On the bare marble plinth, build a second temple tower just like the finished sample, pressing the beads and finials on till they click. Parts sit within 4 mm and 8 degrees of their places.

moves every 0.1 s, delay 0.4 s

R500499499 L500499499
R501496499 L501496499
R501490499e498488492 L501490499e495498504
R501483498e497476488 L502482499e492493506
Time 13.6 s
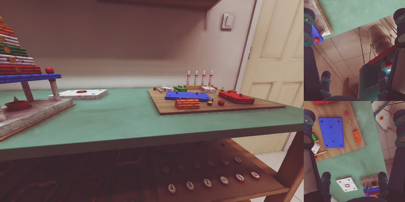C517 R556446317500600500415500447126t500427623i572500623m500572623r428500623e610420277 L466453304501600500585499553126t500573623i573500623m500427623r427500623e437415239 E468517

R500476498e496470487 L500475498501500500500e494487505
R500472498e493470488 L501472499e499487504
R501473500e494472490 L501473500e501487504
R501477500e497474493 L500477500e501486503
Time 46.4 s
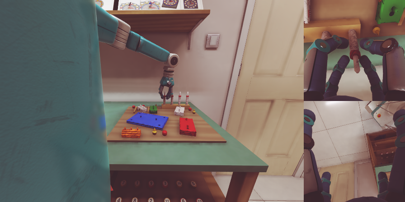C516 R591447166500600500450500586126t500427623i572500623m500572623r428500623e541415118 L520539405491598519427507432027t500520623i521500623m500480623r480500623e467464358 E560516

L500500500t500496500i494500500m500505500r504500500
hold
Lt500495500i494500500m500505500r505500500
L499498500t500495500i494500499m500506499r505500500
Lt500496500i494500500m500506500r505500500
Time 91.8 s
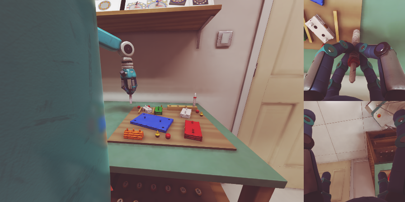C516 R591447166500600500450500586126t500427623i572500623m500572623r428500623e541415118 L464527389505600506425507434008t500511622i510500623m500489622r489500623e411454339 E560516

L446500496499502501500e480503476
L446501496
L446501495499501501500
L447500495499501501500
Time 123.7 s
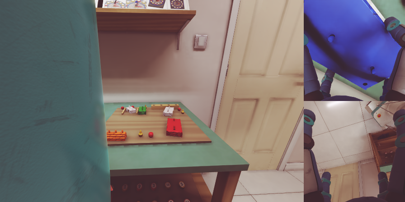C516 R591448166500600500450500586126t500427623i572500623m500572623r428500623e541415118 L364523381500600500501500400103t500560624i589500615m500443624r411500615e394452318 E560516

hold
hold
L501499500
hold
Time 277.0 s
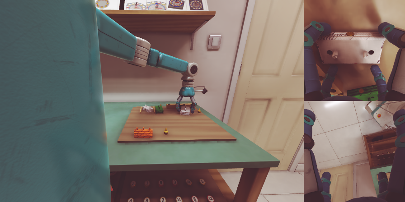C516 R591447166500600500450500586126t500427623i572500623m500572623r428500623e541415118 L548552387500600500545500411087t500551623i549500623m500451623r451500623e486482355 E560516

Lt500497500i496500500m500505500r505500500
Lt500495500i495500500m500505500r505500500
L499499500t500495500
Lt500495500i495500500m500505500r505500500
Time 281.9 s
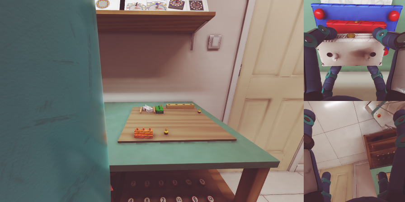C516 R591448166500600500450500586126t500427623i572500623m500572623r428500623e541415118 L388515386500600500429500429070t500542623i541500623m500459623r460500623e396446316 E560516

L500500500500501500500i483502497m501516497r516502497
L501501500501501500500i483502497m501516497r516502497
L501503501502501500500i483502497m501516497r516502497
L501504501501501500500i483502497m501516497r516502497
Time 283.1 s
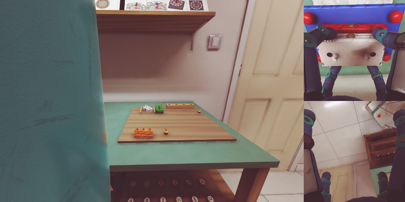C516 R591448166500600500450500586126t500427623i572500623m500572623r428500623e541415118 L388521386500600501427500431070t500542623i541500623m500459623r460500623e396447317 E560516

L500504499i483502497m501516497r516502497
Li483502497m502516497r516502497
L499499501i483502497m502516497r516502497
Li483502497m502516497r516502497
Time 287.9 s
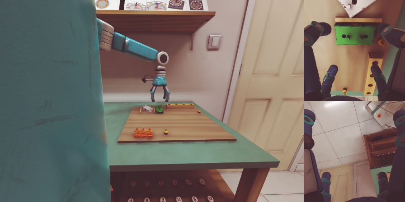C516 R591448166500600500450500586126t500427623i572500623m500572623r428500623e541415117 L511538393500600499427501568087t500550623i550500623m500450623r450500623e450466358 E560516

hold
Lm500505500r505500500
Lt500499500m500502500r502500500
Lt500495500i492500500m500508500r508500500
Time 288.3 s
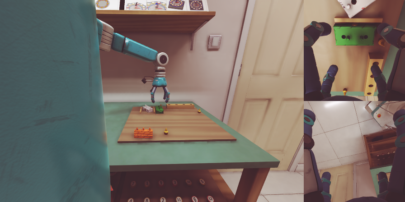C516 R591448166500600500450500586126t500427623i572500623m500572623r428500623e541415117 L511538393500600500427501568085t500549623i550500623m500450623r451500623e450466358 E560516

Lt500498500i498500500m500502500r502500500
Lt500495499i493500499m500507499r507500499
Lt500501500i501500500m500498500r498500500
Li502500500m500498500r498500500
hold
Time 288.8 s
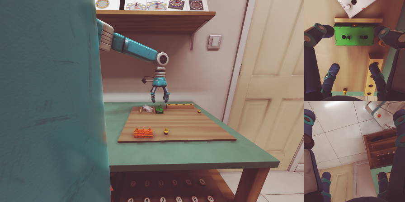C516 R591448166500600500450500586126t500427623i572500623m500572623r428500623e541415117 L511538393500600500427501568073t500543623i543500623m500457623r457500623e450466358 E560516

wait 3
L500501499
L500504499
L500505500
L499505500
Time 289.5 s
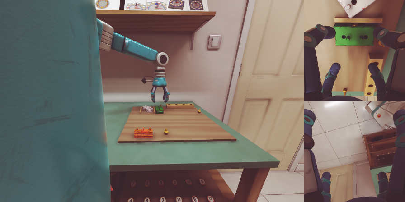C516 R591448166500600500450500586126t500427623i572500623m500572623r428500623e541415117 L511538393500600500427501568073t500543623i543500623m500457623r457500623e450466358 E560516

L499504500
L499504500
L500504500
L500505499
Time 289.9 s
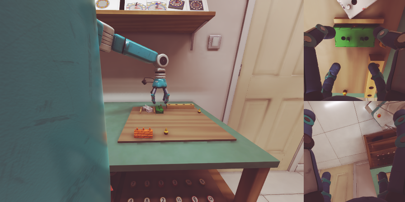C516 R591448166500600500450500586126t500427623i572500623m500572623r428500623e541415117 L511541393500600500427501568073t500543623i543500623m500457623r457500623e450467359 E560516

L500505499
L499505500
L499504500
L500504499
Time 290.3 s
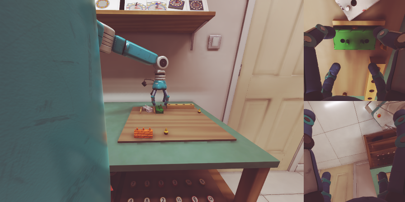C516 R591448166500600500450500586126t500427623i572500623m500572623r428500623e541415117 L511543393500600500427501568073t500543623i543500623m500457623r457500623e451468359 E560516

L500504499
L500505500
L500505500500500501500
L499505500
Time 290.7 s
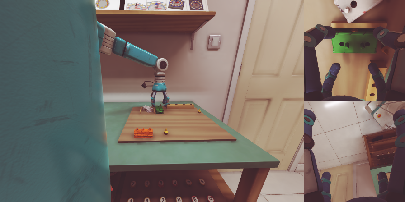C516 R591448166500600500450500586126t500427623i572500623m500572623r428500623e541415117 L511546392500600500427501568073t500543623i543500623m500457623r457500623e451469359 E560516

L499504500
L499504500
L500504500
L500505500
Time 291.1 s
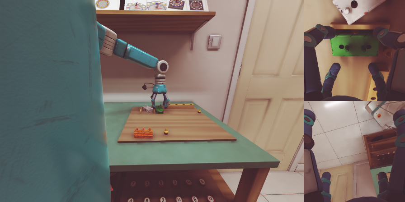C516 R591448166500600500450500586126t500427623i572500623m500572623r428500623e541415117 L511548392500600500427500568073t500543623i543500623m500457623r457500623e452470359 E560516

L500505500
hold
hold
hold
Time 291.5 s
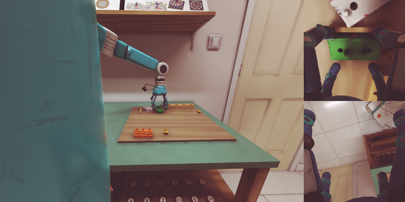C516 R591448166500600500450500586126t500427623i572500623m500572623r428500623e541415117 L511550393500600500427500568073t500543623i543500623m500457623r457500623e453471359 E560516

L499500499t500495500i495500500m500505500r505500500
hold
Lt500495500m500505500r505500500
L500500500t500495500i495500500m500505500r505500500
Lt500495500i495500500m500505500r505500500
Lt500499500i495500500m500505500r499500500
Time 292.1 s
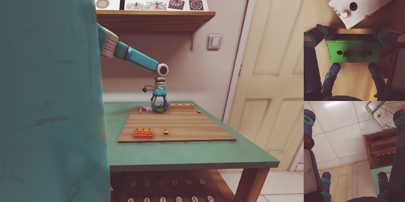C516 R591448166500600500450500586126t500427623i572500623m500572623r428500623e541415117 L511552393499600500427500568072t500543623i543500623m500457623r457500623e453472359 E560516

Lt500498500i497500500m500503500r503500500
Lt500493498i490500498m500509498r510500498
Lt500488497i484500496m500515496r518500495
Lt500487497i482500496m500517495r518500495
hold
L500499500
L500494500
L499488500
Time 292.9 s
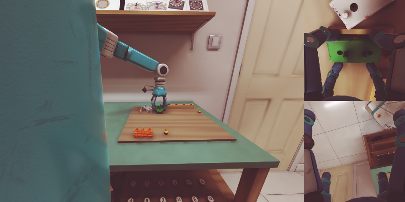C516 R591448166500600500450500586126t500427623i572500623m500572623r428500623e541415118 L511552393499600500427500568059t500537623i537500623m500465623r464500623e453472359 E560516

L494478500501498499500
L487471499501494500500
L473469498500489500500
L460472497499485500500
L453475497500483500500
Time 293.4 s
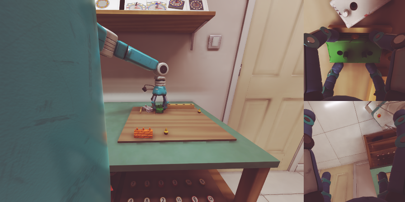C516 R591448166500600500450500586126t500427623i572500623m500572623r428500623e541415117 L511549392499600500427500568058t500536623i537500623m500465623r464500623e451470359 E560516

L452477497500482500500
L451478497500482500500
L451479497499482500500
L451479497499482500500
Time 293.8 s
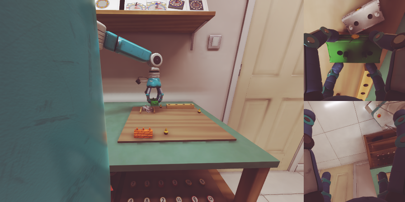C516 R591448166500600500450500586126t500427623i572500623m500572623r428500623e541415117 L498537392500600500416500554058t500536623i537500623m500465623r464500623e436461355 E560516

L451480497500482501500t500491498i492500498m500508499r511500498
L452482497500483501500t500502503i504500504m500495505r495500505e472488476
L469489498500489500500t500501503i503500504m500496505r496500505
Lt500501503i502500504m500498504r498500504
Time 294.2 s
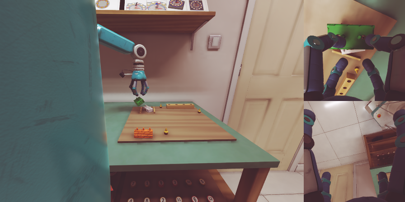C516 R591448166500600500450500586126t500427623i572500623m500572623r428500623e541415118 L477528391500600500404500530034t500526621i523500620m500479619r478500619e421453346 E560516

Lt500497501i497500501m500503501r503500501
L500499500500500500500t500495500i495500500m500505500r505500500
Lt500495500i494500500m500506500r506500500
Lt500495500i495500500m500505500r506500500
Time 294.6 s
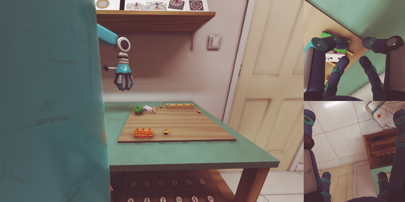C516 R591448166500600500450500586126t500427623i572500623m500572623r428500623e542415118 L461522390500600501400500510035t500526623i524500623m500477623r477500623e413450339 E560516

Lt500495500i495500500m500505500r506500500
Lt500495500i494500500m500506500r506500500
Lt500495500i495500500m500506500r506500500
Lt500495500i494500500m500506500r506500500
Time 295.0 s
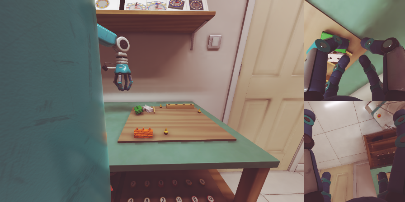C516 R591448166500600500450500586126t500427623i572500623m500572623r428500623e541415118 L461522390500600501400500510026t500521623i519500623m500481623r481500623e413450339 E560516

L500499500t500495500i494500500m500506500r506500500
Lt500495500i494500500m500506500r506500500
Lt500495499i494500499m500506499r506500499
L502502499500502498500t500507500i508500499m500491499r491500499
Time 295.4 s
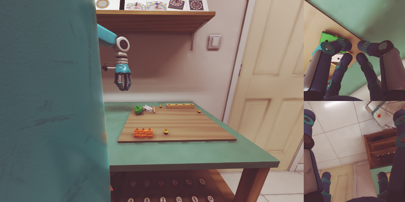C516 R591448166500600500450500586126t500427623i572500623m500572623r428500623e541415118 L461522390500600501400500510013t500514623i513500624m500488624r489500624e413450339 E560516

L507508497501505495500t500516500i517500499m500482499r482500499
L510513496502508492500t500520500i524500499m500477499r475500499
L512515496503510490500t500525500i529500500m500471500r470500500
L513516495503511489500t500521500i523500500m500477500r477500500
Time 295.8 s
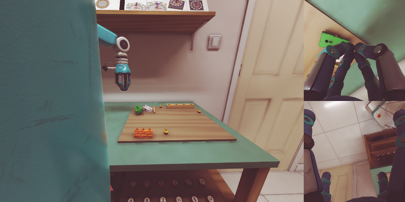C516 R591448166500600500450500586126t500427623i572500623m500572623r428500623e541415117 L461522390500600501400500510004t500509623i508500624m500492625r493500625e413450339 E560516

L513517495503511489500
L513517495503511489500
L513517495504511489500
L513516496505510489500
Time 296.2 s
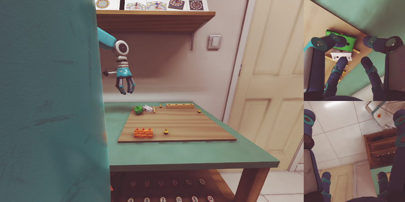C516 R591448166500600500450500586126t500427623i572500623m500572623r428500623e541415118 L466528388513599503403511523053t500534624i533500623m500467624r467500624e412450338 E560516

L512514496505509491500
L509510497504507493500
L504505498
hold
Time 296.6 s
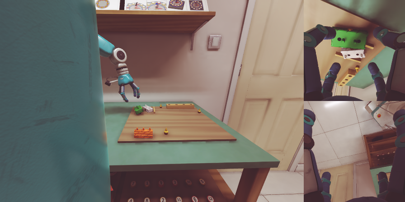C516 R591448166500600500450500586126t500427623i572500623m500572623r428500623e541415117 L472536386529596505411525539073t500544624i543500623m500457623r457500623e412451338 E560516

hold
L500498500
L502502501499501501500
L505508502497501502500
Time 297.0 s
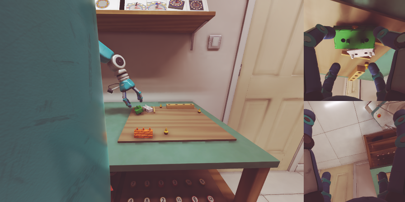C516 R591448166500600500450500586126t500427623i572500623m500572623r428500623e541415117 L475540385537593507417529547074t500544624i543500623m500456623r457500623e412451339 E560516

L508514503496501503500
L508518503497501503500
L507518501498501503500
L505514500499500501500
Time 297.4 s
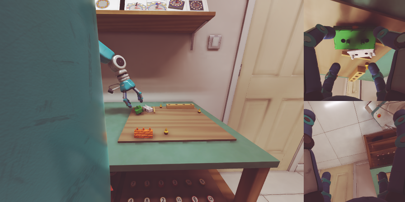C516 R591448166500600500450500586126t500427623i572500623m500572623r428500623e541415118 L477541386536593504417529548074t500544624i543500623m500456623r457500623e414452341 E560516

L503509500
hold
hold
hold
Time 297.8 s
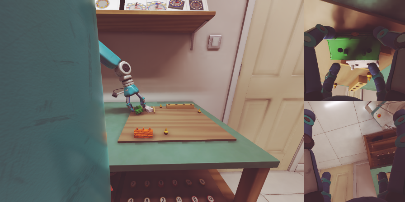C516 R591448166500600500450500586126t500427623i572500623m500572623r428500623e541415117 L479548386532595501417528548074t500544624i543500623m500456623r457500623e419455345 E560516

L500499500t500495500i495500501m500505500r505500500
L500500500
L500499500t500495500i495500500m500505500r505500500
Lt500494500i495500500m500505500r505500500
Lt500494500i494500500m500505500r505500500
